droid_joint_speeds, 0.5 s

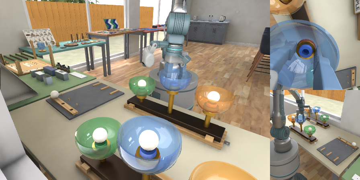R joints -50 7 124 -4 46 154, 302 306 195, 6 0 -100, 98 -19 6, 54. Torso joints 119. Base. Camera 737 805 484, -43 -79 -44, -88 47 1

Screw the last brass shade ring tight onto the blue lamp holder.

[0.01, -0.01, 0.01, 0.00, 0.01, 0.23, 0.28, 0.000, 0.000, 0.000, 0.000]
